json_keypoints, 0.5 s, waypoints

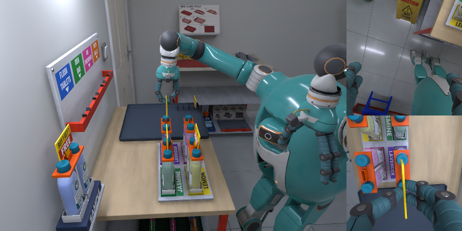R 477 -238 282, 6 -2 -100, 97 -24 7, 0, tips 0 -8 145, 12 7 146, -12 8 146. L 271 255 316, 0 0 -100, 0 -100 0, 126, tips 0 75 145, 12 -74 147, -12 -74 147. Base. Camera 714 594 676, -27 -84 -47, -95 30 0
{"right": {"points": [469.7, -235.3, 401.4, 467.7, -235.2, 281.0, 487.0, -240.1, 282.3], "thumb": [0.0, -8.1, 144.5], "index": [11.5, 7.4, 146.0], "middle": [-11.5, 7.6, 146.1]}, "left": {"points": [270.8, 255.6, 435.7, 271.0, 182.4, 315.8, 270.6, 328.5, 315.7], "thumb": [0.0, 75.1, 145.4], "index": [11.5, -74.1, 146.5], "middle": [-11.5, -74.1, 146.5]}, "base": [0.0, 0.0, 0.000]}

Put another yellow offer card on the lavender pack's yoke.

{"right": {"points": [472.2, -233.3, 395.2, 469.5, -232.7, 274.8, 488.8, -237.7, 276.0], "thumb": [0.0, -0.3, 140.7], "index": [11.5, 0.9, 143.4], "middle": [-11.5, 0.9, 143.2]}, "left": {"points": [269.7, 255.5, 436.2, 270.0, 182.5, 316.2, 269.7, 328.5, 316.2]}, "base": [0.2, 0.3, 0.000]}
